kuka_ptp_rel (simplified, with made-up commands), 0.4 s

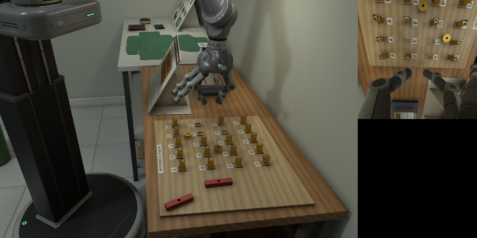R joints -42 55 -25 103 29 38 130, 551 199 921, -2 -1 -100, -85 -53 2, 28, tips 0 -27 176, 30 124 157, 0 24 178, -30 124 157. Torso joints 935. Base. Camera 842 -622 1372, -38 76 -53, 89 45 0

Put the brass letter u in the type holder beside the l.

PTP_REL {A1 10.93, A2 -2.81, A3 1.83, A4 6.14, A5 2.16, A6 -5.15, A7 -11.18}
GRIP(28.1)
